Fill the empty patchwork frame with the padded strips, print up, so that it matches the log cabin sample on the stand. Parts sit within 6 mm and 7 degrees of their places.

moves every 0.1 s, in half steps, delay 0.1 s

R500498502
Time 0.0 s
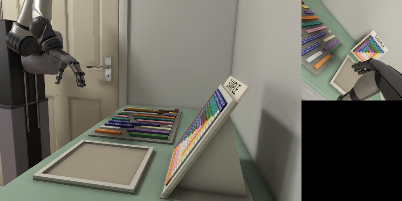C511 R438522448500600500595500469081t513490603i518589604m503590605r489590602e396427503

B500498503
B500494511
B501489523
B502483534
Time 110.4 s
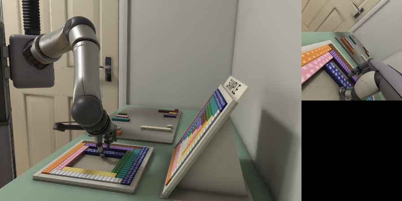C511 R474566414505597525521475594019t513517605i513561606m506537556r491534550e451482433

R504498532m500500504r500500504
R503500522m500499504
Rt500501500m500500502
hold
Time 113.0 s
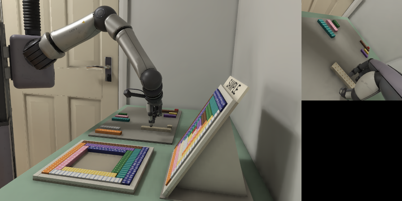C511 R510560470500600502523499597019t512518604i513562606m506537562r492534555e463466476

hold
hold
hold
hold
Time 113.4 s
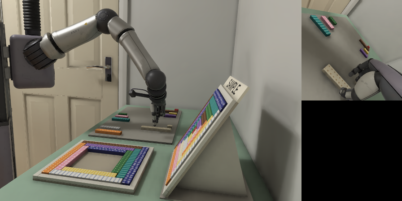C511 R512561474500600501523499597019t512518604i513562606m506537562r492534555e464468479

hold
hold
hold
R498498498
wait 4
R498512502
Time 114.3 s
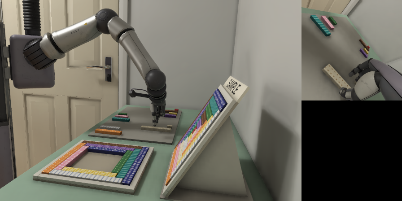C511 R512561474500600501523499597019t512518604i513562606m506537562r492534555e464468478

R498524502498500500500
R498530502
R500526502t500503500i500493499
R500518502t500504500
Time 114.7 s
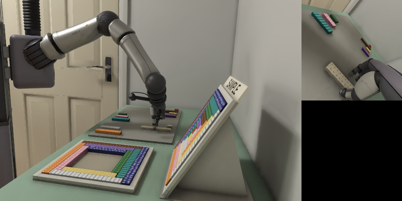C511 R512565474500600500523500597019t512518604i513562606m506537562r492534555e465470478

R498510500i500493500
R498504500t500503500i500495500
Rt500503500i500495500
Ri501494500
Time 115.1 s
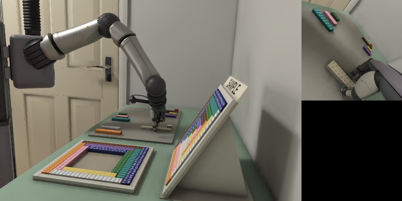C511 R513567474500600500523500597011t512522604i513554606m506537562r492534555e465471478

R498498500t501503500i501494500
R498484498i501496499
R493470495500504500500t501507499i501493497m500500498r500500498
R483460480502514500500t500509498i501492497m500500497
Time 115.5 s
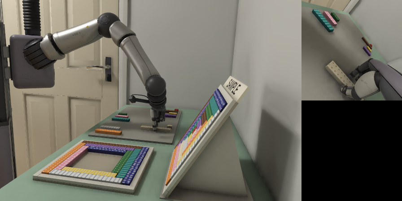C511 R512566474500600500523500597009t513522605i513551606m506537562r492534555e465471478

R470460462502526500500t500511497i501491497r500500497e477454477
R457470441502536502500m500500497
R450480428502544502500t501509498r500500498
R445490423503548504500m500500497r500500498
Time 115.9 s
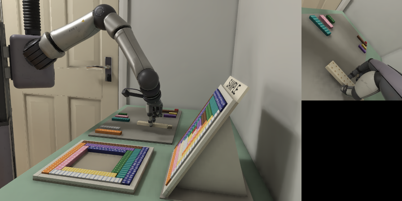C511 R508560467500600501537499593008t512523604i513551605m506537558r492534552e462465476

R443494423505550503500
R442498421505550503500m500500497r500500498
R444498421504550501500
R444498421502550502500m500500498r500501498
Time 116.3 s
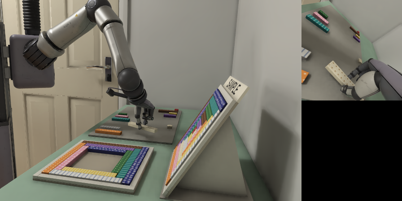C511 R499559454499600504562498579008t512523604i513551605m506537555r492534550e458460469

R444498421503550504500e478486457
R442500421503550504500m500501498r500501498
R442500421503550504500
R444500421503550504500
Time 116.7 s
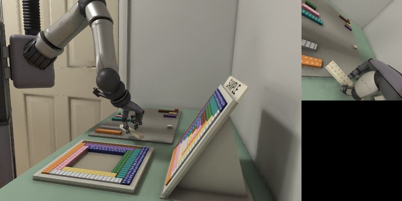C511 R490559441499600506581497558009t512523604i513551605m506538553r492535548e454457462

R444498421503550504500
R445498423502550502500r500501499
R444498421502550502500
R444498421502550502500
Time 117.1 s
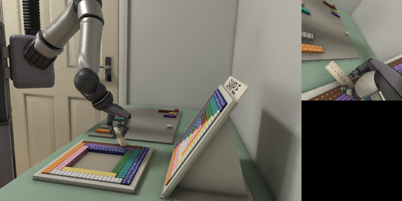C511 R482559430499600508593498536009t512523604i513551605m506538553r492535547e452457457

R444500421503550504500
R445500423505550503500e485508464
R445500423505548503500
R448500429502546502500
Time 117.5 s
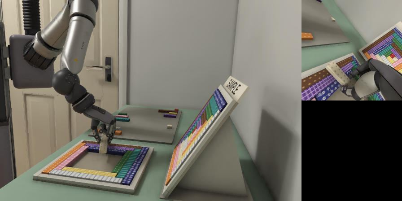C511 R472560415500599511600499504009t512523604i513551605m506538553r492536546e450458451

R453502436502540502500
R463506451500532502500
R475508465500522502500
R485506480500514500500
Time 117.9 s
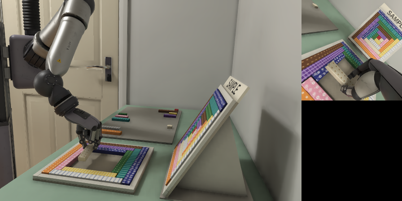C511 R465560405502599512599500483009t512523604i513551605m506538553r492536546e448459446

hold
hold
hold
hold
hold
